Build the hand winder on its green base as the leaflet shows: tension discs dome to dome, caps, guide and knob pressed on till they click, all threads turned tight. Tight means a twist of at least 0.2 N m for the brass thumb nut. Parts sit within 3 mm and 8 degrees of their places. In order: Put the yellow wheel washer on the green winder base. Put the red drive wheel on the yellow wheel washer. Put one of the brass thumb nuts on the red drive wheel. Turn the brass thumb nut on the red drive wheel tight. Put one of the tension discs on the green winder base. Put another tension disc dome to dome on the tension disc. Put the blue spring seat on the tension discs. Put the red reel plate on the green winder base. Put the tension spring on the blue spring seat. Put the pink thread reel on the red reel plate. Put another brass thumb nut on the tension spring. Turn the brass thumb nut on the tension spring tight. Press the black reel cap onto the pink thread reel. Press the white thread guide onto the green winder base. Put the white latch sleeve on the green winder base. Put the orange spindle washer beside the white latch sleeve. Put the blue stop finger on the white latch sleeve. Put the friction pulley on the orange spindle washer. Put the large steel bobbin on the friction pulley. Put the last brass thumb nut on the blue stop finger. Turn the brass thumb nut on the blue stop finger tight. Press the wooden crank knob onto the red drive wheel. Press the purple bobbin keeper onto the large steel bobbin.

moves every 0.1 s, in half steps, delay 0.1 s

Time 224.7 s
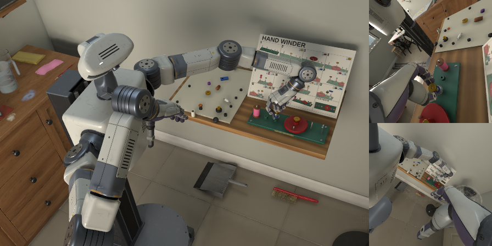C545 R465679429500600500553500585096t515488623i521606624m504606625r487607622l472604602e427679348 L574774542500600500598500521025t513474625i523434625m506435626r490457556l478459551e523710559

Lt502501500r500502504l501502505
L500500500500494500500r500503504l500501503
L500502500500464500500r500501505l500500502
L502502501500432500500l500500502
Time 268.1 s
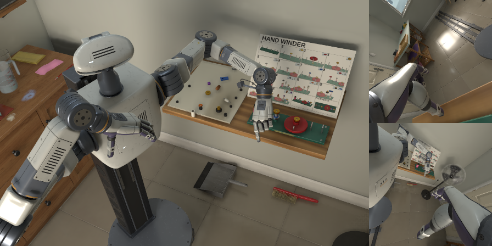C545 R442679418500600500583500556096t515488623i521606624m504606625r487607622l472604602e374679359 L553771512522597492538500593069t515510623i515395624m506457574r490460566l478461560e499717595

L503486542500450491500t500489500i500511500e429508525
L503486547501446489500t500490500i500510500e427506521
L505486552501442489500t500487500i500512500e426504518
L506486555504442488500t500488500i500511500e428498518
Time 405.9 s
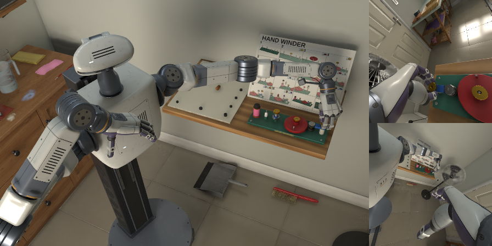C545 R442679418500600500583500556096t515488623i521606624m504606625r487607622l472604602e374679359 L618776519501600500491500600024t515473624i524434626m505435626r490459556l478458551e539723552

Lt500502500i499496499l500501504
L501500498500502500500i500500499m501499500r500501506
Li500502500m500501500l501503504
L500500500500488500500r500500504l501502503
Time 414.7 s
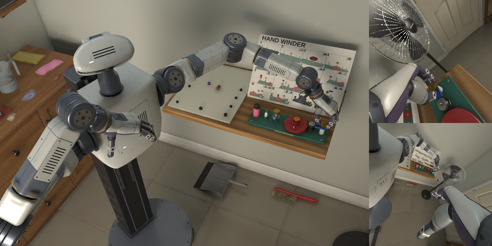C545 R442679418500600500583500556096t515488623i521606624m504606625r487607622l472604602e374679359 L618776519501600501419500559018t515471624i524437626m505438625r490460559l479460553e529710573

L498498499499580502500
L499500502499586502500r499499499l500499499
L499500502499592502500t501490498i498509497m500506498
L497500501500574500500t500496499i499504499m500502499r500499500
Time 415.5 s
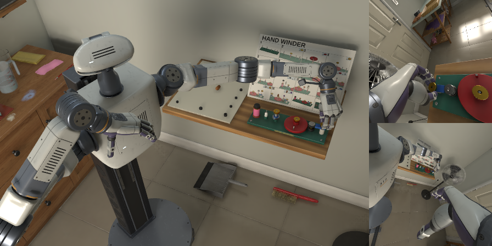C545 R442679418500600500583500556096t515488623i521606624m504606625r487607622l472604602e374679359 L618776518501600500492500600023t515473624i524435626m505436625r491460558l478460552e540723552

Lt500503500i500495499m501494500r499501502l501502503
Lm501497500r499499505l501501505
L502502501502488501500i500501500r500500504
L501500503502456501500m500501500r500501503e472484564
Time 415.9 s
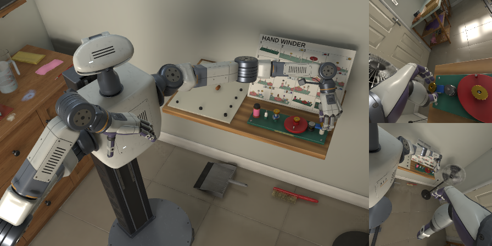C545 R442679418500600500583500556096t515488623i521606624m504606625r487607622l472604602e374679359 L618776518500600500491500600032t515477624i524429625m506429625r490460562l479461556e540723551

L499500502500428500500r500500502l500500502
L496498500498416499500r500500502
L497498496498416499500
L499498497498418499500r500500502l500500501
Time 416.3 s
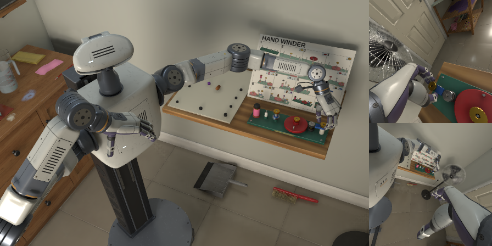C545 R442679418500600500583500556096t515488623i521606624m504606625r487607622l472604602e374679359 L618776519500600501448499585031t515477624i524430625m506430625r490460565l479461559e533718566

L499502497498422499500
L499502497498426499500
L499500497498428499500
L500500500500424500500
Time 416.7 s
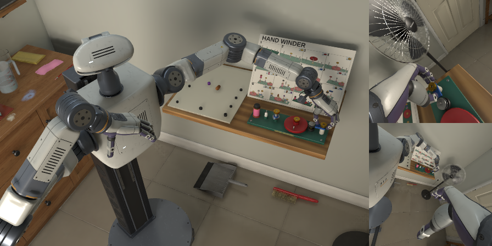C545 R442679418500600500583500556096t515488623i521606624m504606625r487607622l472604602e374679359 L618777519500600501412500548031t515477624i524430625m506430625r490460566l479461560e529710573

L502500501500422500500
L503500499501414498500
L503498499501402498500
L501498498500390500500
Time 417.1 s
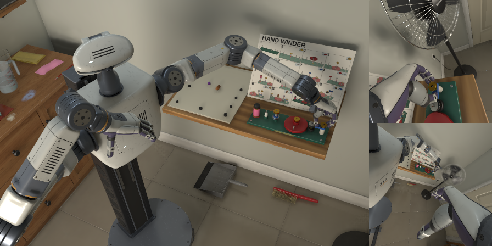C545 R442679418500600500583500556096t515488623i521606624m504606625r487607622l472604602e374679359 L618777519500600500400500495031t515477624i524430625m506430625r490460566l479461560e530712571

L502500501500384500500e539562423
L500502500500384500500
L501500498502384501500
L499502497501392503500t500495500i500505500m500505500
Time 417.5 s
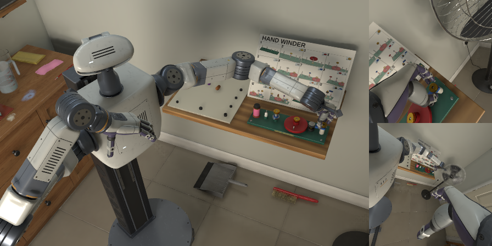C545 R442679418500600500583500556096t515488623i521606624m504606625r487607622l472604602e374679359 L618776519501600499431500427031t515477624i524430625m506430625r490460566l479461560e537723558

L497502496501406503500
L496502498501436503500t500495500i500506500m500505500
L496502500502476501500t500501500i500506500m500505500
L497502501502522501500i500506500m500505500
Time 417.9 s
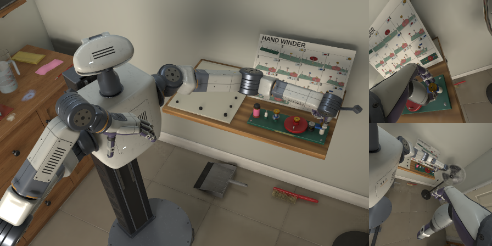C545 R442679418500600500583500556096t515488623i521606624m504606625r487607622l472604602e374679359 L618776518501600500480500402022t514472624i524436626m506436625r490460566l479461560e542729539

L499500502500568500500i499501500m500505500e483484574
L500500500499600502500t501496499i499503499m500501499
L498500499499614502500t501490498i499505498m500502498r500499498l500500498
L499500497500616500500t501487497i499506498m500503498r500500497l501500497
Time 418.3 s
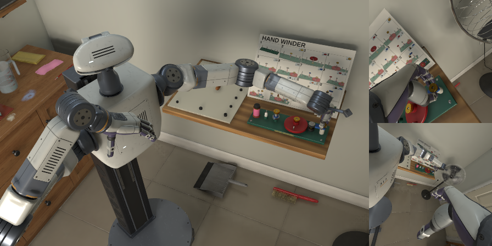C545 R442679418500600500583500556096t515488623i521606624m504606625r487607622l472604602e374679359 L618776519500600500437500422020t515474624i524438626m506439625r490460566l479461560e539727550

L499500497500616500500t500488497i499508497m500504498
L499498497500612500500t501487497i498509497m500505498r500500497l501499497
L498498499497606501500m500506498r500500497
L498500499497598501500i498510497r500500497l500500498
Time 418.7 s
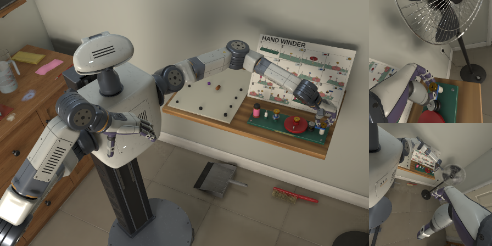C545 R442679418500600500583500556096t515488623i521606624m504606625r487607622l472604602e374679359 L618777519500600501401500488018t515471624i524437626m506439625r490460562l479461556e532716568

L498500499497588501500t501489497r500500497l500500498
L498498499497578501500i499511497l500500498
L498500499497572501500m500507497r500499497l500499498
L498500499500572500500
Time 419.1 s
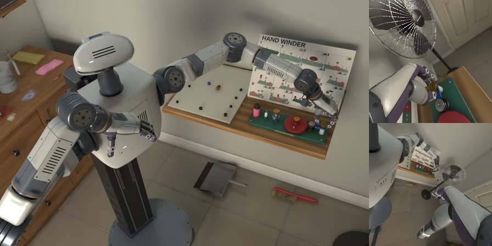C545 R442679418500600500583500556096t515488623i521606624m504606625r487607622l472604602e374679359 L618777519500600501411500545018t514470624i524437626m506438625r490460559l479460553e529710573

L496498498500574500500
L496498498499576502500r499499498l500499499
L498498499499582502500
L497500501499592502500
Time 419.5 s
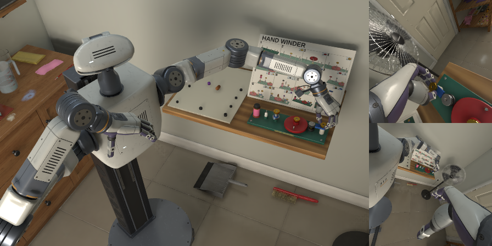C545 R442679418500600500583500556096t515488623i521606624m504606625r487607622l472604602e374679359 L619777519501600501450499586018t514471624i525437626m506438625r490458557l478459552e532718567

L497500501499586502500t501494499i499506499m500504499
L496500500499558502500t500499500i500501500m500501500r500500501
L496498500500532500500t500502500i500498500m500498500
Lt500503500i500496500m500496500
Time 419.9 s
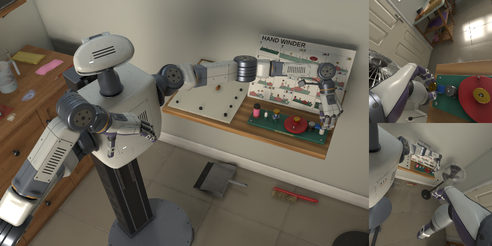C545 R442679418500600500583500556096t515488623i521606624m504606625r487607622l472604602e374679359 L619777518501600500489500599020t514472624i525436626m506438626r490458557l478459552e539724553

Lt500505499i500492499m500493499r500500502l500501501
L498500499t501504500i499494499m500493499r500501504
Lt501502500i499497499l501502505
L501500498500496500500i499500500m500499501l500500504
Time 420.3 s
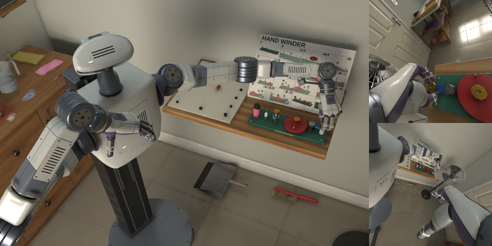C545 R442679418500600500583500556096t515488623i521606624m504606625r487607622l472604602e374679359 L618776519501600500492500600032t514476624i524429625m506430625r490459560l478460553e540724552

L502500501500470500500r500500502l500501503
L501500503500438500500r500500502l500500502
L498500504500418500500m500501500r500500502
L498498499498414499500r500500502l501500502
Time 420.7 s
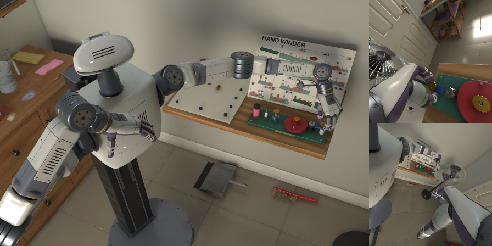C545 R442679418500600500583500556096t515488623i521606624m504606625r487607622l472604602e374679359 L618777519500600501466499594031t515476624i524430625m506430626r490460563l478461557e536723559

L497498496498418499500r500500502
L500500496498422499500r500500502l500500502
L499500497498426499500r500500502l500500501
L499500497498426499500
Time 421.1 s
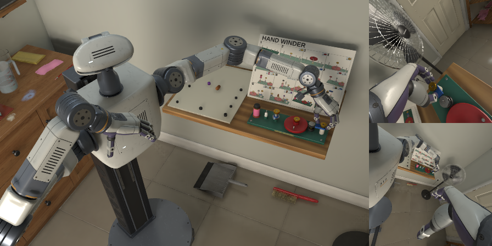C545 R442679418500600500583500556096t515488623i521606624m504606625r487607622l472604602e374679359 L618777519500600501422499563031t515476624i524430625m506430626r490460565l478461559e530713571

L498500499498424499500
L500500500498422499500
L503500499500418500500
L503500499500408500500
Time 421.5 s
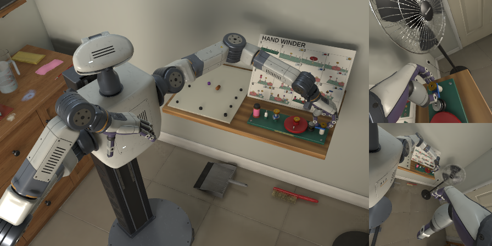C545 R442679418500600500583500556096t515488623i521606624m504606625r487607622l472604602e374679359 L618777519500600500401500516031t515476624i524430625m506430626r490460566l478461559e529711573

L503500499500394500500e527556451
L502500501500386500500
L501500498500382500500
L500502500502384501500
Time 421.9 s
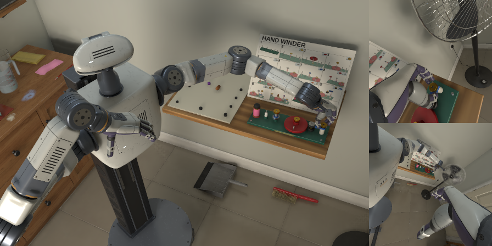C545 R442679418500600500583500556096t515488623i521606624m504606625r487607622l472604602e374679359 L618776519501600499420500440031t515476624i524430625m506430626r490460566l478461559e535724560

L498502499502384501500t500496501i500505500m500505500
L496502498501398503500
L497502496501418503500t500496500i500505500m500506500
Lt500494500i500505500m500506500
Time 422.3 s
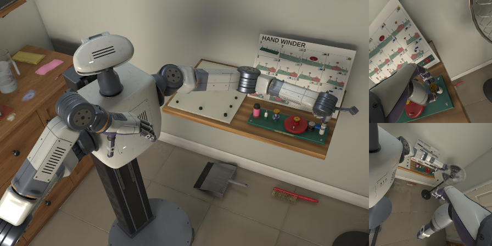C545 R442679418500600500583500556096t515488623i521606624m504606625r487607622l472604602e374679359 L618776519501600499470500404024t515474625i524434625m506434626r490460566l478461559e541731544

L498500499502496501500t500499500i500505500m500506500
L499500502502546501500i500505500m500501500e487488556
L499502502500586500500t501495498i500502499m500503498
L497502501499610502500t501488497i499503499m500504498r500500498l501500498
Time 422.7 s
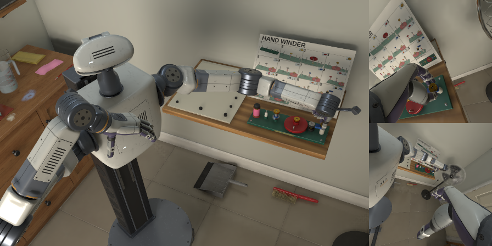C545 R442679418500600500583500556096t515488623i521606624m504606625r487607622l472604602e374679359 L618776519501600501464501407020t515474625i524438626m506438626r490460566l478461559e541731541

L498500499499618502500t501482495i499504498m500506497r500500497
L498500499499618502500i499506498l501500497
L498500499500618500500t499484495i499507497m500507497r500500497
L498498499498612499500t499485496i499508498r500500497l501500498
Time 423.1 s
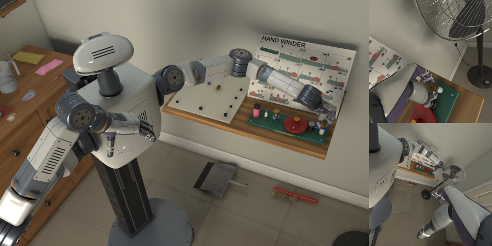C545 R442679418500600500583500556096t515488623i521606624m504606625r487607622l472604602e374679359 L618777518500600501409500459018t516470624i524437625m506438625r490460563l479461557e534722562

L498498499497606501500l500500498
L500498500497594501500t499487496m499509497r500500497l500500498
L500500500498584499500
L500500500498576499500r500499497l500499498
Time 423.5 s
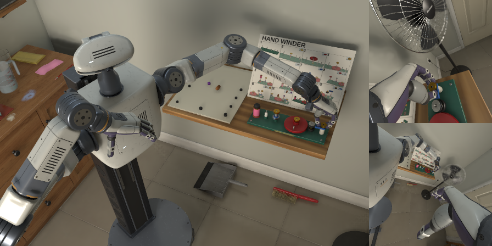C545 R442679418500600500583500556096t515488623i521606624m504606625r487607622l472604602e374679359 L618777518500600501403499526018t515470624i524437626m506437626r490460560l479461554e529711572

L499500502500574500500
L500498500500576500500
L500498500500576500500r500499498l500499498
L500498500497578501500
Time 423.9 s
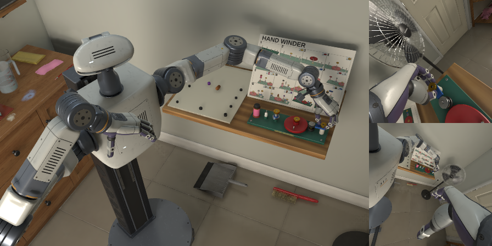C545 R442679418500600500583500556096t515488623i521606624m504606625r487607622l472604602e374679359 L618777518500600501428499570018t515470624i524437626m506437626r490459558l479460553e530712572

L501498503499586502500
L501500503500592500500t500488497i498507498m500507497r500499499
L500500500500574500500t500495499i499503499m500503499r500499500
L498498499500544500500t500501500i500499500m500499500r500500501
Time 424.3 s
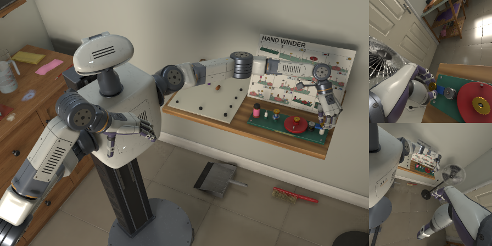C545 R442679418500600500583500556096t515488623i521606624m504606625r487607622l472604602e374679359 L618777518500600500478500598018t515470624i524437626m506437626r490458556l478459551e536723560

L497500501500520500500t500502500i501497500m500497500r500501501
Lt500504500i500495500m500495500
Lt500506500i500494500m500493500r500501502l501502502
L500500500502500501500t500503500m501494500r500501504l501502505
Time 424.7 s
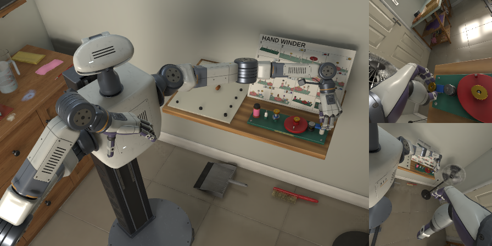C545 R442679418500600500583500556096t515488623i521606624m504606625r487607622l472604602e374679359 L618777519500600499492501600025t515474624i524433626m506433626r491459557l478459551e540725551

Li500498500m501497500l500500504
Lm500500499r500501506l500500503
L500500500500488500500l500500502
L502500501501456498500m500501500r499500504
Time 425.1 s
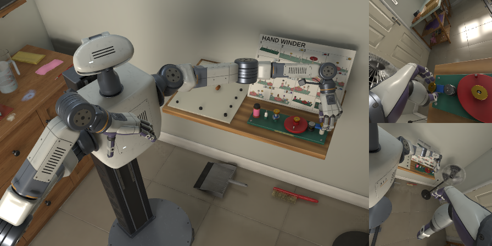C545 R442679418500600500583500556096t515488623i521606624m504606625r487607622l472604602e374679359 L618777518500600500489500599031t515476624i524430626m506430625r491460564l479460556e539725552

L501498503501428498500l500500502
L499496502500416500500
L496496498498416499500r500500501l500500502
L499500497498418499500
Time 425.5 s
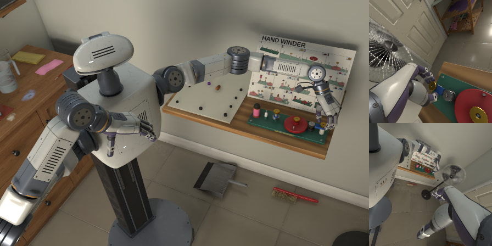C545 R442679418500600500583500556096t515488623i521606624m504606625r487607622l472604602e374679359 L618777519500600501448499585031t515476624i524430626m506430626r490460566l478460558e533721565

L499500497498422499500
L499500497498424499500
L499500497498426499500
L501500498498424499500
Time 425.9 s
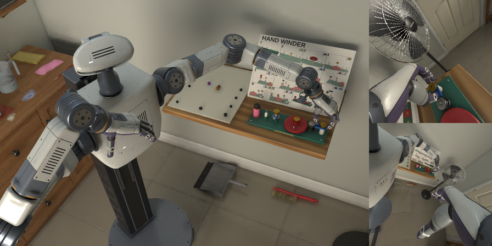C545 R442679418500600500583500556096t515488623i521606624m504606625r487607622l472604602e374679359 L618777519500600501412499547031t515476624i524430626m506430626r490460566l478461559e529711573

L503500499498420499500
L502500501500412500500
L502500501501400498500
L503500499501388498500e532568438
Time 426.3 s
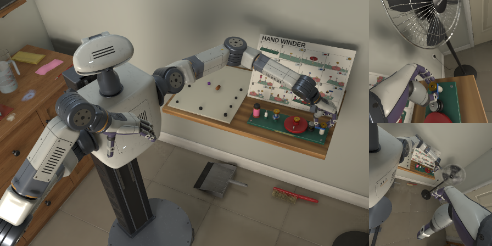C545 R442679418500600500583500556096t515488623i521606624m504606625r487607622l472604602e374679359 L618777519500600500401500484031t515476624i524430626m506430626r490460566l478461559e531717569

L501500498500382500500
L501500498500380500500
L498502499501382503500
L498502499501388503500t500495500i500506500m500506500
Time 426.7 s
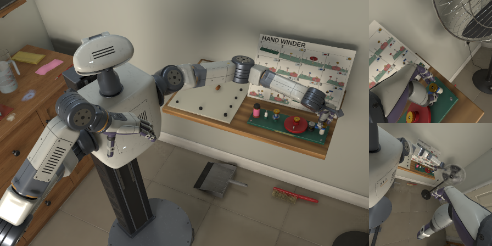C545 R442679418500600500583500556096t515488623i521606624m504606625r487607622l472604602e374679359 L618776519501600499434500425031t515476624i524430626m506430626r490460566l478461559e536727557

L496500498501404503500
L496502498501432503500t500495500i500507500m500506500
L496502498501472503500t500501500i500507500m500506500
L500502500502516501500i500507500m500506500
